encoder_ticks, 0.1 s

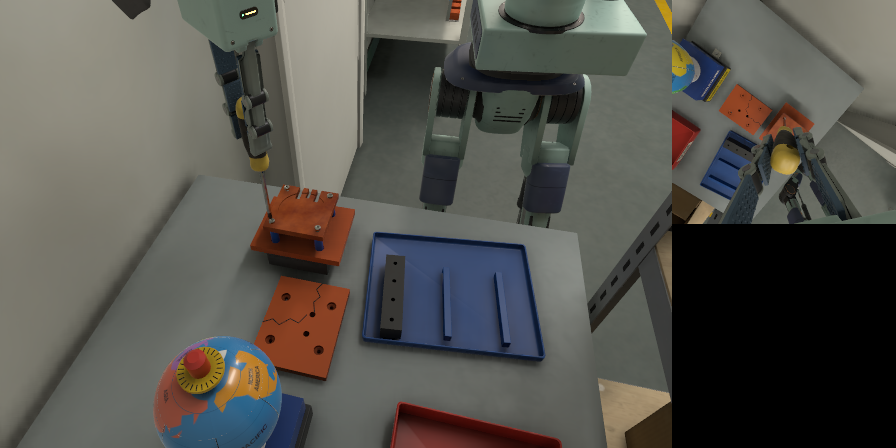R joints 60 46 32 64 -24 75 13, 482 -419 268, 1 -1 -100, -69 -73 0, 32. Torso joints 396. Base. Camera 902 -241 589, -65 -12 -75, -14 99 -3
2726,2567,2414,2779,1780,2905,2201,32,396,0,0,2048

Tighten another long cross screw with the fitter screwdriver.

2746,2582,2465,2774,1743,2921,1915,23,396,0,0,2048
